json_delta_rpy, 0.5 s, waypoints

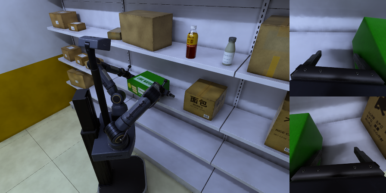R 504 271 1016, 59 47 -66, 62 -78 0, 107. L 223 613 1022, 62 49 -61, 62 -79 0, 107. Camera 230 -1009 1880, 4 83 -56, 100 -8 -5

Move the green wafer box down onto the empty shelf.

{"right": {"position": {"x": -2.1, "y": -121.1, "z": 6.1}, "rotation": {"roll": -0.2, "pitch": 0.2, "yaw": -10.4}, "grip": 1.00}, "left": {"position": {"x": 73.4, "y": -93.5, "z": 3.2}, "rotation": {"roll": -0.4, "pitch": 0.0, "yaw": -10.2}, "grip": 1.00}}
